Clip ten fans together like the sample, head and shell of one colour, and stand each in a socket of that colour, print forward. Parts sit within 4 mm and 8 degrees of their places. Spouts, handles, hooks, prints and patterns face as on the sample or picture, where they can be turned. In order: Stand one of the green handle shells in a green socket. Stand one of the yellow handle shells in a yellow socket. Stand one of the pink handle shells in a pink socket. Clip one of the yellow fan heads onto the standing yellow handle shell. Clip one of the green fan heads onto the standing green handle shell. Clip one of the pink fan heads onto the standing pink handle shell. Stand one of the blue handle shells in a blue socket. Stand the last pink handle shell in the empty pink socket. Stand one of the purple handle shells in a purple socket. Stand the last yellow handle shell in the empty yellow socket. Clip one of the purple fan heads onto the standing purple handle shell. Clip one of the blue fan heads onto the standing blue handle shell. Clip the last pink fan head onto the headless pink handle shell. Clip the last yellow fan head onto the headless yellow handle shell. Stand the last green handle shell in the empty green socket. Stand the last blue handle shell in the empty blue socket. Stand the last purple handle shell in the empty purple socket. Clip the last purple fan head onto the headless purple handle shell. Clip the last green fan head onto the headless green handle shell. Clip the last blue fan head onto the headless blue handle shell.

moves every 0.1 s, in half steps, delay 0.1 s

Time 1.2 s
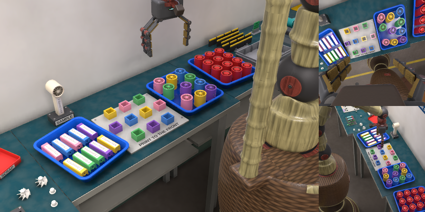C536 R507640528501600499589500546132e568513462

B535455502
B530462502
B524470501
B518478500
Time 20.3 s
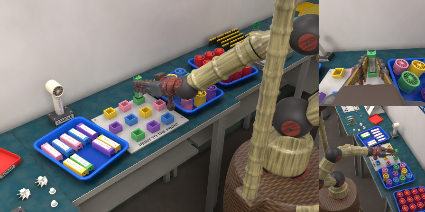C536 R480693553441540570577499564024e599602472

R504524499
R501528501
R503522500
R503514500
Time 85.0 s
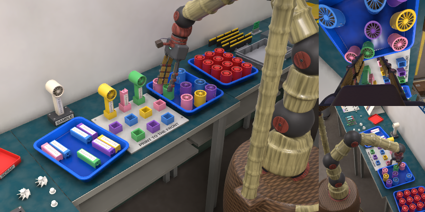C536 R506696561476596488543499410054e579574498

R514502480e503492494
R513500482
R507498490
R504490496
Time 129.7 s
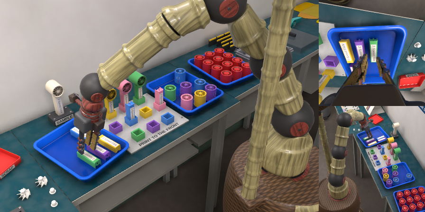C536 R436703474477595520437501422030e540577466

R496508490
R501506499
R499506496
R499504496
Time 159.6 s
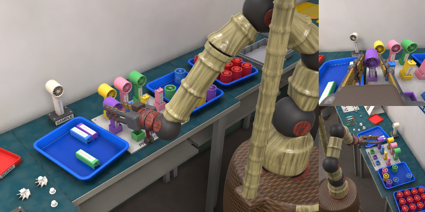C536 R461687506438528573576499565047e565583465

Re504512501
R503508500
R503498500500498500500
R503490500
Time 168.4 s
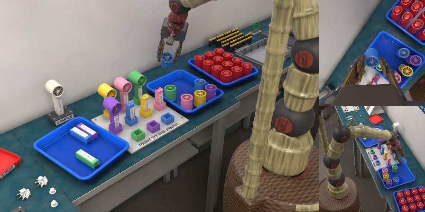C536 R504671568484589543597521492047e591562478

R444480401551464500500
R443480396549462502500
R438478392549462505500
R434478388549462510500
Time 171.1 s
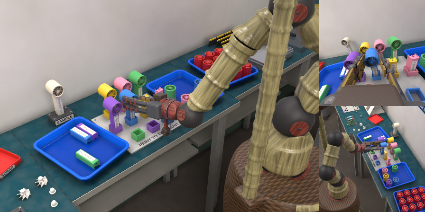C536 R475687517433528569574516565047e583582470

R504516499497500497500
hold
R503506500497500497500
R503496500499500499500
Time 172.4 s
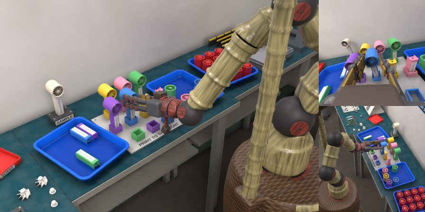C536 R476685517433528569574516565047e584581470

R503508500501500501507
R504500499
R504496499
hold
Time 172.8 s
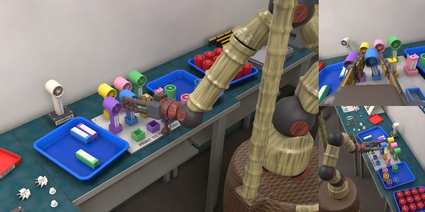C536 R476687517433528569574516565054e583582470

hold
hold
hold
R516482487500500497500
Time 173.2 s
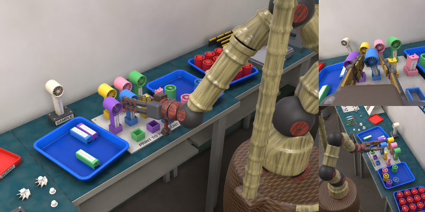C536 R476687517433527569574516565054e583582470

R530466479503498492500
R545454486513490470500
R554456503524484445500
R562472526533476428500
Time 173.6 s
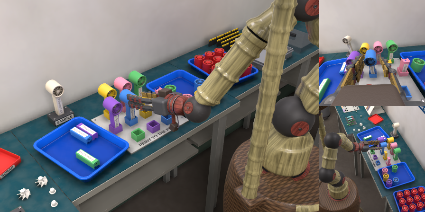C536 R482680515434533568572501569054e591578470

R565494540534470421500
R565508543533466422500
R558508538530464425500
R552508533526462429500
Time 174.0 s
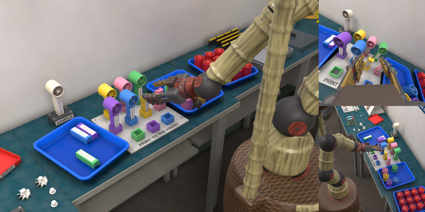C536 R495680522442551564542452577054e605569470

R548508531524462434500
R544506527522462439500
R541506527519462445500e510488493
R538506524514462449500e513498490
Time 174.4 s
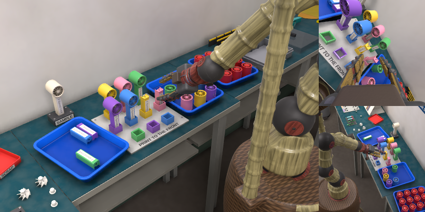C536 R505682529453567557487430571054e610562468

R537506523514462452500
R535502521514460455500
R532506521512462455500
R531504520510462459500
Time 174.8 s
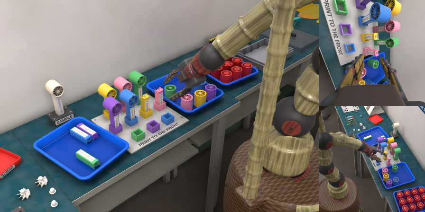C536 R511683533459575552451434557054e610561467

R530504519509462463500
R532502519506464466500
R532502519506464466500
R531502517504462467500
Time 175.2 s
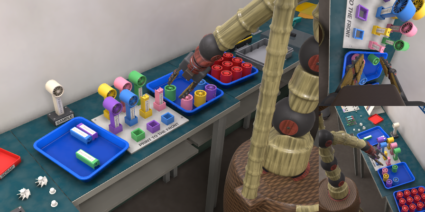C536 R517685538468583545420450535054e608558466

R531504517503460466500e493504501
R534504520503458466500e491506503
R538504521502454465500
R539502523502452465500
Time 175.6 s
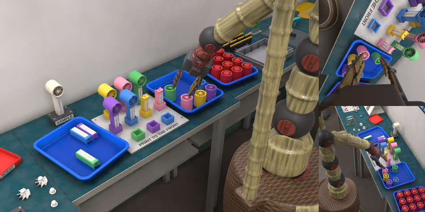C536 R523686541475589539406468512054e607559466

R544506527499448465500
R547508530497444463500
R555512536496440462500
R565516540495434463500
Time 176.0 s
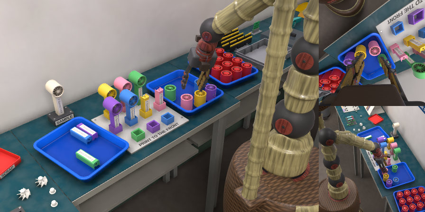C536 R532688547485594529404492475054e603559469

R562520537495442469500
R542518526497464480500
R523514511499482490500
R508506503
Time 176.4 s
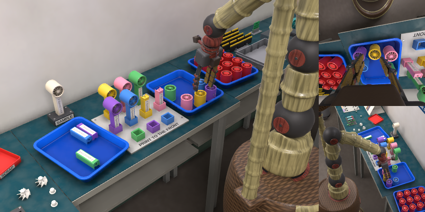C536 R542692554494597522418507443054e598559475

hold
hold
hold
hold
hold
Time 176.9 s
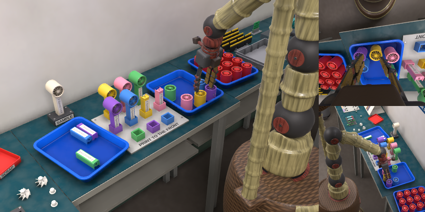C536 R542693554494597522418508443054e597559475

hold
R504504499499502499500
R504510499500504497500
R501514499
R503512500
R513506507
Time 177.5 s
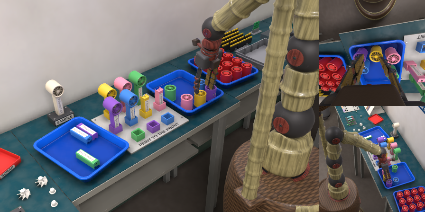C536 R542695554496598522418509444054e596559477

R520500514
R517500514
R508498506
R504490501
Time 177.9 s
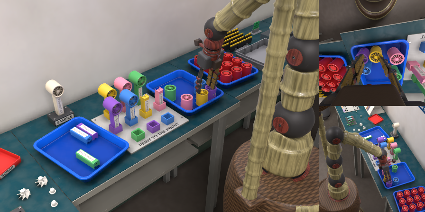C536 R544696556495598522418508444054e595559478

R500482497
R485480487500500503500
R468484479500500506500
R458490474501500507500
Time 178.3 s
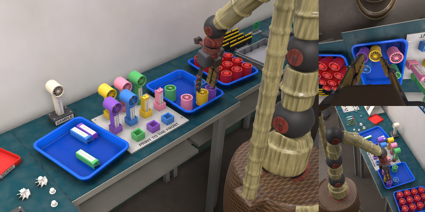C536 R543694555495598522417508444054e597559476

R455494471500500508500
R456498470500500508500
R458496471500498508500
R458496471500498508500
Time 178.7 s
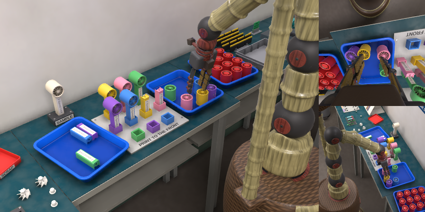C536 R534693550490597522417505444054e597559475

R461496474499500510500
R475498483
hold
hold
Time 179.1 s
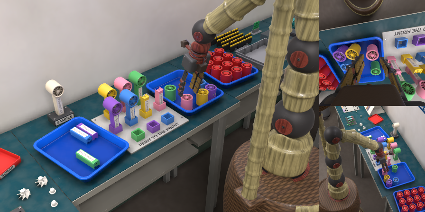C536 R526693545485596522417500444054e596559475

hold
hold
hold
R504506499
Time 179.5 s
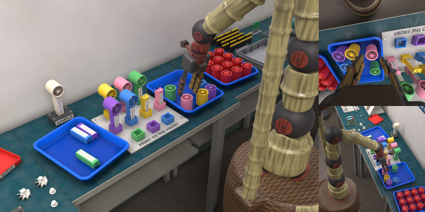C536 R526693545485596522417500444054e596559475

R504516499
R503530500
R503536500
R501534499e477508520
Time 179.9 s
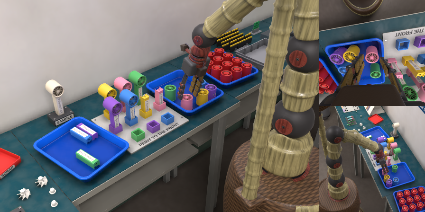C536 R526698545485596522417500444054e594559477

R501526499e484508515
R503514497
hold
R503496500
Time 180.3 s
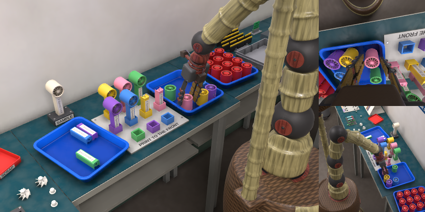C536 R526703545485596522417500444054e591561480

R503496500500500500486
hold
hold
hold
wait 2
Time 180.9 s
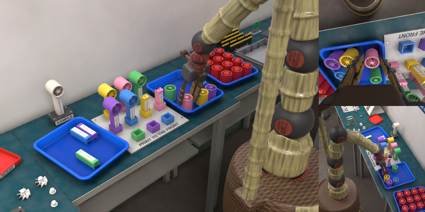C536 R526703545485596522417500444050e591561480

hold
hold
hold
R501496499501500501490
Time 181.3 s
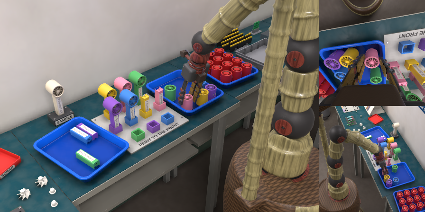C536 R526703545485596522417500444047e591561480

hold
hold
hold
R503498500
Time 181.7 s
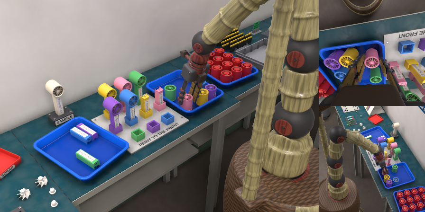C536 R526702545485596522417500444047e591561480

hold
hold
R503476500
R503452500501502501500
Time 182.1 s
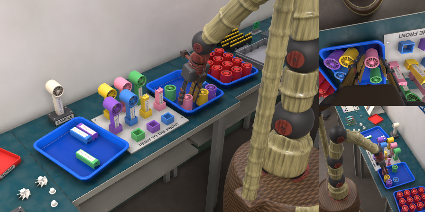C536 R526702545485596522417500444047e591561480

R500436500504518507500
R499438499507538513500
R494450497510554518500
R493462499513560524500
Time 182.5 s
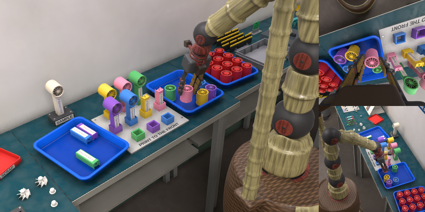C536 R525691545484594529409496460047e598560473

R492470500510562530500
R490474499508562534500
R489476497507562538500
R486478497507562541500
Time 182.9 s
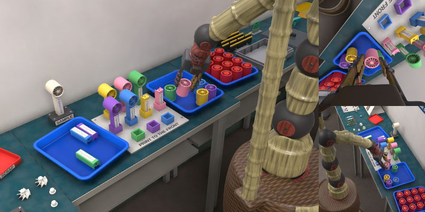C536 R523685545480588543403478501047e604560468

R486480497505560545500
R486482497504560550500
R486482497501560555500
R483482497500558559500
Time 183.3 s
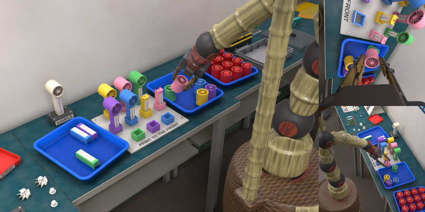C536 R519682544475579556424448538047e608561467

R480484497495556564500
R479488496494554568500
R479488496490550572500
R480488494488546576500
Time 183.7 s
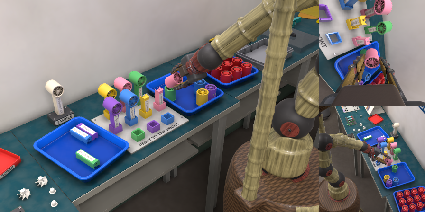C536 R514680544465565567481425563047e611566466

R480488494485542576500
R479490493481538578500
R477492494478534578500
R477494494476530578500
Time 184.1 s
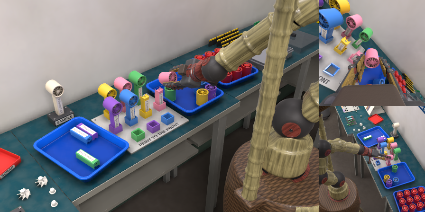C536 R509679543453551572539439569047e617576465

R477494494474526579500
R477496494471520579500
R480502494470514575500
R484510496470510563500
